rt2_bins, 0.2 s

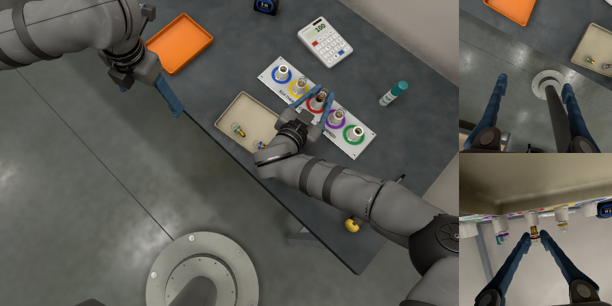R 702 -55 867, 95 -16 -25, 17 99 0, 20. L 469 292 953, 0 0 -100, 0 -100 0, 124. Camera 283 3 1531, 25 12 -96, 45 -89 0

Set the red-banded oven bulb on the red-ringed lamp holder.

0 128 128 124 128 128 128 225 128 128 128 128 128 128 0
